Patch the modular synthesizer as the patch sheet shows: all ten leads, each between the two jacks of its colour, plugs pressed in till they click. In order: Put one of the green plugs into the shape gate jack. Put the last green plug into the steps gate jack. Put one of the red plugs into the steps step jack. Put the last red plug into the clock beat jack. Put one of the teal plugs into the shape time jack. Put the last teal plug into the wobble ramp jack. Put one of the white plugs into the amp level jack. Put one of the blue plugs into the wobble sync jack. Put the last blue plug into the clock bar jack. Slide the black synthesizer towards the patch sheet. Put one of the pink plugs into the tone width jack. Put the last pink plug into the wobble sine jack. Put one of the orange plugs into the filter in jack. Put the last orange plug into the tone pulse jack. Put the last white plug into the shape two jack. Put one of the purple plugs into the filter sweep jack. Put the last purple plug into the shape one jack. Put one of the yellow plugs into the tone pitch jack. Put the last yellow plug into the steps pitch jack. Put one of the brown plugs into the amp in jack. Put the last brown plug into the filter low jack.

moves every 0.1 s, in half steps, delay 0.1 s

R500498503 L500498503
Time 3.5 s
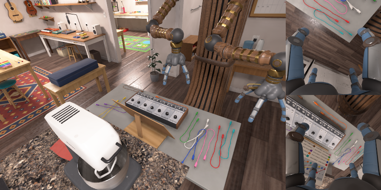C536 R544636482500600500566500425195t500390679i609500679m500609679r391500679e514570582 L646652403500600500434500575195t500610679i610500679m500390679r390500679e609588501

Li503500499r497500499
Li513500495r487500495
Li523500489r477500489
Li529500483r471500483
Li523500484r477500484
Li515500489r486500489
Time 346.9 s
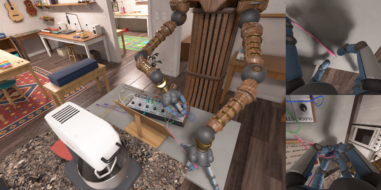C536 R545666418551582473519459411004t500488677i514500679m499512678r490500678e486617539 L558718361500600500591500541038t500529662i646500657m500471663r354500657e633606422

L502504504
L502512504
L502510504
L502506504
hold
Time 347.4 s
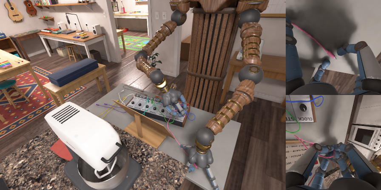C536 R545666418551582473519459411004t500488677i514500679m499512678r490500678e486616539 L558720360500600500591500541038t500529662i646500657m500471663r354500657e631608423

hold
L502496504
hold
Rt501526480i456502463m505459467r540502465 Lt500498500m500503500
Lt500495500m500505500
Lm500505500
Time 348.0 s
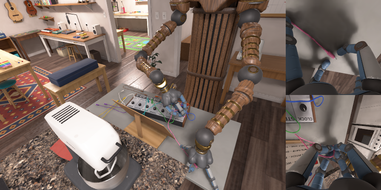C536 R545666418551582473519459411004t500489677i514500679m500512678r490500678e486617539 L557721360500600500591500541036t500528662i646500657m500472663r354500657e631608423

Lt500496501m500505500
Lt500496501m500505500
Lt500496500m500505500
Lt500495500m500505500
Lt500495500m500505500
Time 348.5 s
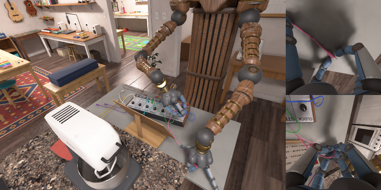C536 R545666418551582473519459411004t500489677i514500679m500513678r490500678e486617539 L557721360500600500591500541022t500521663i646500657m500480663r354500657e631608423

Lt500495500m500506500
Lt500495500m500506500
Lt500495500m500506500
Lt500495500m500506500
Lt500499499m500502498
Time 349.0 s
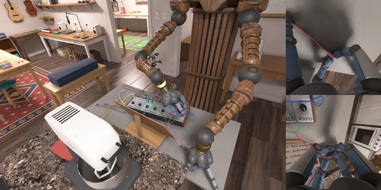C536 R545666418551582473519459411004t500489677i514500679m500513678r490500678e486616539 L557721360500600500591500541007t500514664i646500657m500487664r354500657e631608423

Lt500496497i497500502m500506495r503500503
Lt500494496i493500506m500510493r507500506
Rt501526481i456503462r540501466 Lt500493495i492500506m500511493
Lt500495497i492500506m500509495r508500506
Li492500506m500507495r508500506
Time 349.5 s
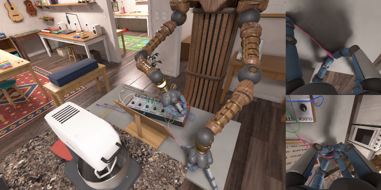C536 R545666418551582473519459411004t500489677i514500679m500513678r490500678e486616539 L557720360500600500591500541005t500512663i640500662m500488664r360500662e631608423

Lt500496497i492500506r508500506
Li492500506m500507495r508500505
hold
Rt501525481 Li492500505
R500498504 L502498504i493500505r502500502
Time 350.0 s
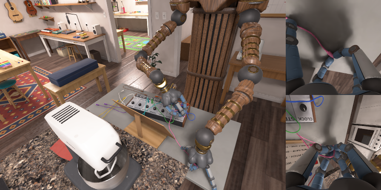C536 R545666419551582473519459411004t500489677i514500679m500513678r490500678e486616539 L557720360500600500591500541004t500512663i637500665m500488663r368500668e631608423

R496494511497496504500 L502486504i496500503r499500500
R489488523495488507500 L503470505500498500500i499500501r497500498
R478476546491478513500 L503442514503496505500i502500498r496500497
R469464564488468521500 L503420528505492511500t500495497m500507495r496500497e569472468
R466458575487460524500t501525482i455503462m505459466e458462537 L504412545508488516500m500508494e585474469
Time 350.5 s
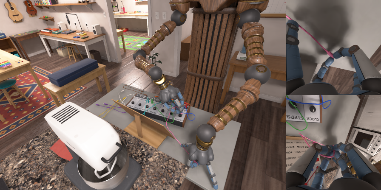C536 R540661427546585475537456418004t500489677i514500679m500513678r490500678e481614546 L557709363496600502590503544004t500512663i635500666m500488663r365500666e643603418

R464456580487458524500e458458541 L504414563512484521500t500494496i501500500m500509494r499500500e592490479
R460456582487456524500e461460544 L502416572515482522500i500500501m500510493r501500500e589500490
R459458583490452525500e463456543 L501420578518482522500e581506498
R458460586492450524500e464454545 L501422582520484522500t500493495i498500501m500511492r500500499
R456462587492452524500e466456548 L503422583520484522500t500492494i500500499m500512491r501500501
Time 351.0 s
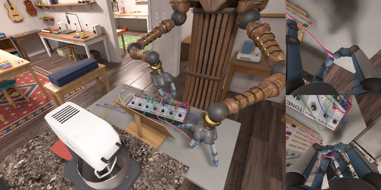C536 R528650450534592481577462448004t500489677i514500679m500513678r490500678e469603560 L557687383476596511580513558004t500512663i636500666m500488663r365500666e670602415

R457470588494452523500e469458551 L501422582520484522500i500500499m500513491r502500502
R459480592495450522500 L502424584521484521500t500491493i498500501m500514490
R459498592497448521500 L502426586523484520500
R459516589499448521500 L502426584523484520500t500490492i496500503m500515488r503500502
R465538582499450521500e489484555 L500428585523486520500e544528525
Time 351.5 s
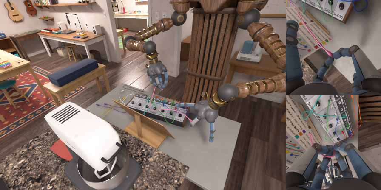C536 R516648475521597489597478493004t500489677i514500679m500513678r490500678e463595578 L557666406456587522566515573004t500512663i633500667m500489664r367500668e689609420

R471558572501450520500 L500428585523486520500t500489492i497500502m500516487r503500502e541526524
R479574562503448519500t501525482 L501428587523486520500t500489491m500517486
R484584553503448519500t501525482 L502428584525488519500i497500502m500518486r502500501
R487588542504448518500t501525482 L502428584525488519500t500488490m500519484r502500501
R490592534504452518500t501525482e501500493 L501428584525488519500e523536533
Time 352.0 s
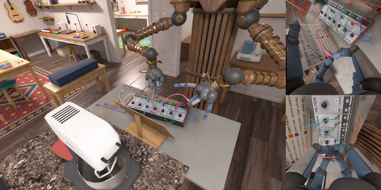C536 R510669491507600497591495541004t500489677i514500679m500513678r490500678e462595588 L557646429438572531553510584004t500512663i629500670m500489664r371500670e700618429

R495592521504464513500t501525482r539501467 L502432580524490517500t500487489i498500501m500520483r502500501e520532530
R498586510504476507500t501525482i455503461 L501440573523492515500e512532530
R500564504502488504500t501525482 L500454554517494512500t500486489i497500502m500521482r503500502
R502540504t501525482 L502472535511498508500t500486488m500522481
R501518502t501525482 L500486518
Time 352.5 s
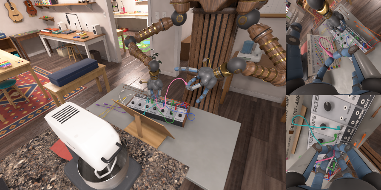C536 R508690494500600500581499558004t500489677i514500679m500513678r490500678e464599586 L556631446428558537546501589003t500512663i626500672m500489664r374500672e705625436

Rt501525482 L501494506t500485487i497500501m500523479r503500501
R503498501t501524482
Rt501524482 Lt500484486i497500501m500525478r503500501
Rt501524482
Rt501524483 Lt500483485i498500501m500526476r502500501
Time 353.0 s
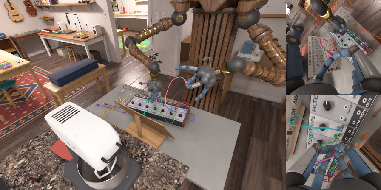C536 R509690494500600500581500558004t500489677i514500679m500513678r490500678e464600586 L556631446427557538546500589003t500512663i622500673m500489663r378500674e704625436

Rt502524483m505458466
Rt502524483 L503500501i497500502m500527475r503500502
Rt502524482 Lt500482484m500528474
R503500501t502524483i455504461m505459466
Rt502524483 Lt500481483i497500501m500529473r502500501
Rt502524483 Li497500501m500529472r503500501
Rt502524483
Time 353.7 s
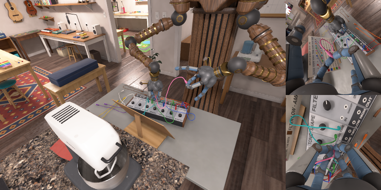C536 R509690494500600500581500558004t500489677i514500679m500513678r490500678e464600586 L556631446427557538546500589003t500512663i617500676m500489664r382500676e705625436

Rt502524483
Rt502524483 Lt500480482i499500501m500530471r501500501
Rt502524483
Rt502524483
Rt502524483
Rt502524483
Rt502524483
Rt502524483
Rt502524483
Rt502524483
R500500500t502524483
R499510498502500499500t502524483
R499522498505500497500t502524483
R497524499506500499500t502524483i454504460r539501468
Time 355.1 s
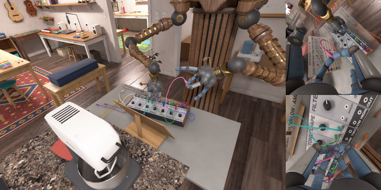C536 R508693493501600502581498558004t500489677i514500679m500513678r490500678e464601584 L556631446427557538546500589003t500511663i616500677m500489664r384500677e705625436

R499518498t502524483
R502510499t500527480i457500465m500458465r541500465
R505504502500500500500 L502498504
R504504503
R503504501
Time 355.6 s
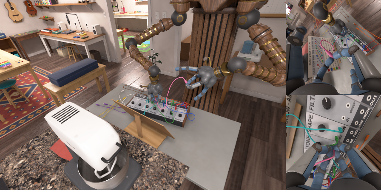C536 R509696493501600504581497558004t500489677i514499679m499512678r490500678e465602583 L556631446427557538546500589003t500511663i616500677m500489664r384500677e705625436

R503504501
R501504502
R499506503
hold
hold
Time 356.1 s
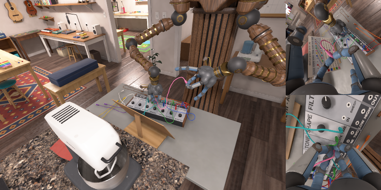C536 R509698493501600504581497558004t500489677i514499679m499512678r490500678e465603583 L556631446427557538546500589003t500511663i616500677m500489664r384500677e705625436

R500502500
hold
R501502502t500528479i456501463m501457463r542500463
R501506502t500533472i449501452m501450452r548500452
R501510502t500534472i448501451m501450451r549500451
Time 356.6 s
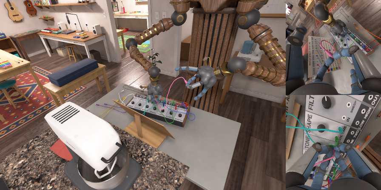C536 R509698493501600504581497558004t500489677i514500679m499512678r490500678e465603582 L556631446427557538546500589003t500511663i616500677m500489664r384500677e705625436

R501512502
R501512502t500534472i448500450
R501516502
R501518502
R501516502
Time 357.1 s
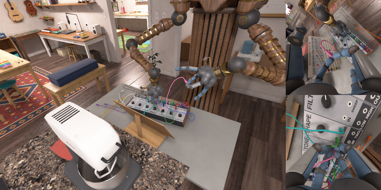C536 R509700493501600504581497558003t500489677i514500679m499512678r490500678e466604582 L556631446427557538546501589003t500511663i616500677m500489664r384500677e704625436

hold
R501508502
R501504502
R501502502
hold
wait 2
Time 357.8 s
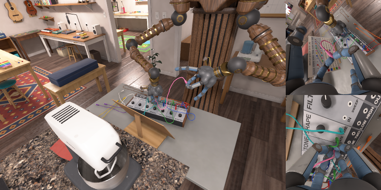C536 R509700493501600504581497558003t500489677i514499679m499512678r490500678e466604582 L556631446427557538546500589003t500511663i616500677m500489664r384500677e704625436

hold
R501498502
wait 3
Lm500531469
R501500502t500527478i456501461m501458462r541500462 Lt500476477m500535462
Rt500504493i483501485m501485486r513500486 Lt500476476i499500500m500536460r501500500
R501502502t500481501i514501498m501515499r482500499
Rt500476503i522501501m501524502r474501502
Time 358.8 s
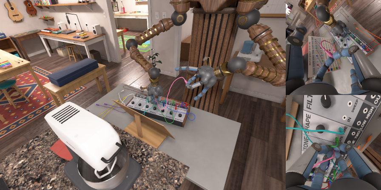C536 R509701493501600504581497558008t500485675i515499676m499513675r488499675e466605582 L556631446427557538546500589003t500511663i615500677m500489663r385500677e705625436

Rt500474505i525501503m502528504r471501504
Rt500481502i516500503m501518503r482501503
Rt500488501i505500501m500506501r494500501
Rm500499500r501500500
R501498502t500498500i498500500
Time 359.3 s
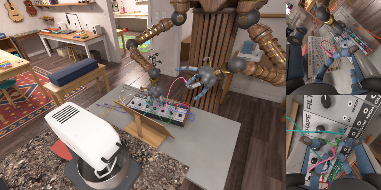C536 R509700493501600504581497558062t500456679i537500679m500537679r463500679e466604582 L556631446427557538546500589003t500511663i615500677m500489663r385500677e705625436

Rt500501500
R501496502t500503500
R501494502t500504500
R501488502t500506500
R501478502t500505500
R501454502t500504500
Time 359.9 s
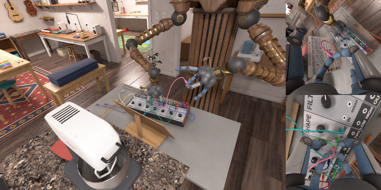C536 R509698493501600504581497558055t500461679i536500679m500536679r464500678e465603583 L556631446427557538546500589003t500511663i615500677m500489663r385500677e705625436

R500424500
R503404501498512496500
R506396504496528493500
R512394507496540488500
R522396509496548484500e495486529
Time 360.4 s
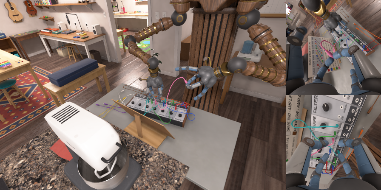C536 R509675493505600501589495546052t500464679i536500679m500536679r464500678e462596588 L556631446427557538546500589003t500511663i615500677m500489663r385500677e705625436

R533400513496552484500
R540402514498552483500
R547406514500552482500
R553408516502550481500
R553408507503550479500e499496498
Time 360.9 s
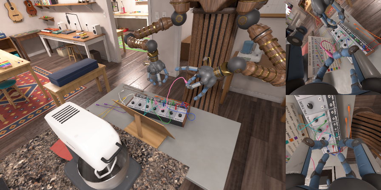C536 R520648496518598493598482500052t500464679i536500679m500536679r464500678e462594594 L556631446427557538546500589003t500511663i615500677m500489663r385500677e705625436

R549406496505550478500e495488485
R541406480506550477500e494482470
R531408463506550477500e493478459
R522412449508550476500e494476452
R516418438510548475500e494476447
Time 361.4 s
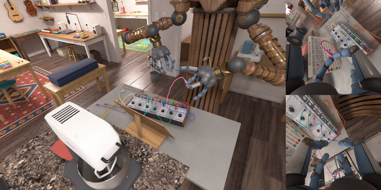C536 R531623491531594485582465454052t500464679i536500679m500536679r464500678e460588586 L556631446427557538546500589003t500511663i615500677m500489663r385500677e704625436

R507422429509548473500e497474445
R502426423509548473500e498474447
R501428421512546474500e499472445
R503432420514546473500e503476443
R508450422512542474500e506484445
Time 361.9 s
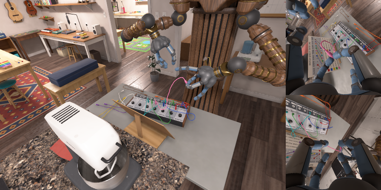C536 R533602470544587478544458420052t500464679i536500679m500536679r464500678e460579571 L556631446427557538546500589003t500511663i615500677m500489663r385500677e705625436

R518476429511536477500e509498451 L501498502
R521498452506522486500e509508464
R520516477501508493500e508518480
R523534488e506524490
R532548488e510530484
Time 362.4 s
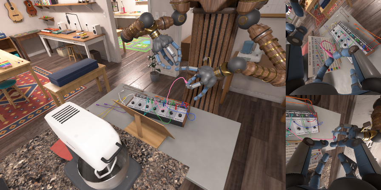C536 R537600456551582474519460410052t500464679i536500679m500536679r464500678e462581563 L556631446427557538546500589003t500511663i615500677m500489663r385500677e705625436

R541562484
R549572478
R549572478
R544566480e517532476
R533552486498502501500
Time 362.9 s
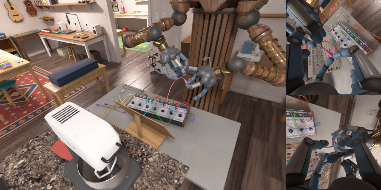C536 R549618450552582474519460410052t500464679i536500679m500536679r464500678e466591556 L556631446427557538546500589003t500511663i615500677m500489663r385500677e704625436

R523534493
R513518498
hold
hold
hold
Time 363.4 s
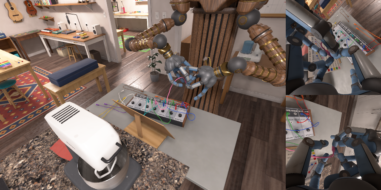C536 R553625448551582473518459411052t500464679i536500679m500536679r464500678e468594554 L556631446427557538546500589003t500511663i615500677m500489663r385500677e705625436

hold
hold
R500498504
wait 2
R501500502t500502500i499500500m500499500
Rt500505500i495500500m500495500r504500500
R504500503t500505500
Rt500506500i495500500m500495500r504500500
Rt500505500i495500500m500495500r504500500
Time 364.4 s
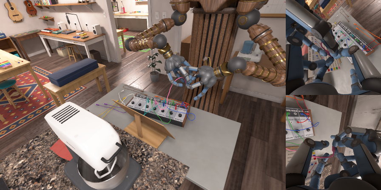C536 R554625448551582473518459411044t500469679i532500679m500532679r467500679e468594554 L556631446427557538546500589003t500511663i615500677m500489663r385500677e705625436

R499498503t500505500i495500500m500495500r504500500
Rt500506500i495500500m500495500r504500500
Rt500505500i495500500m500495500r504500500
Rt500506500i495500500m500495500r504500500
Rt500506500i494500500m500494500r505500500
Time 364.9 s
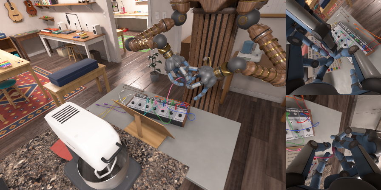C536 R553625448551582473518459411029t500477679i526500679m500526679r472500679e468594555 L556631446427557538546500589003t500511663i615500677m500489663r385500677e704625436

Rt500506500i494500500m500494500r505500501
Rt500506499i494500499m500494499r505500500
Rt500506499i493500499m500494499r505500500
Rt500505499i493500499m500494499r506500499
Rt500501500i494500500m500495500r506500500
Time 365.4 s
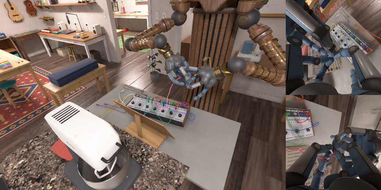C536 R553625448551582473518459411012t500486679i518500679m500518679r479500679e468594555 L556631446427557538546500589003t500511663i615500677m500489663r385500677e704625436

Rt500499500i494500500m500495500r505500500
Ri494500500m499500500r505500500
Ri499500499m500501500r506500500
Rr506500500
Rt500506497i489500494m500490495r509500495
